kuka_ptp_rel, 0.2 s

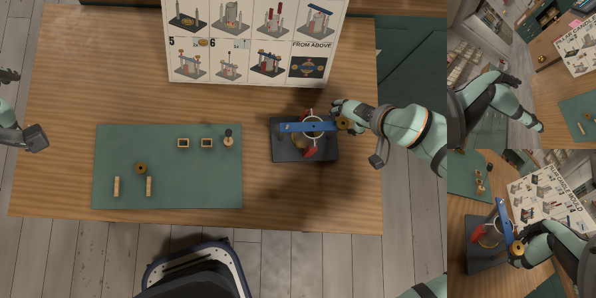R joints 47 107 -83 100 -44 24 119, 373 -510 1001, 0 0 -100, 93 38 0, 36, tips 13 15 104, 20 63 106, 5 64 105. L joints 128 49 -87 95 123 -95 103, 467 30 1350, 0 0 -100, -100 0 0, 81, tips 13 10 103, 18 -89 104, 3 -90 105. Torso joints 358. Base. Camera 226 -174 1829, 21 -7 -98, -32 -95 0

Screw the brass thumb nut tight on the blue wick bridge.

R: PTP_REL {A1 -0.97, A2 -4.53, A3 3.34, A4 -10.19, A5 3.23, A6 21.19, A7 -31.14}
R: GRIP(35.5)
L: PTP_REL {A1 -0.03, A2 -0.02, A3 0.00, A4 -0.05, A5 -0.02, A6 0.01, A7 -0.03}
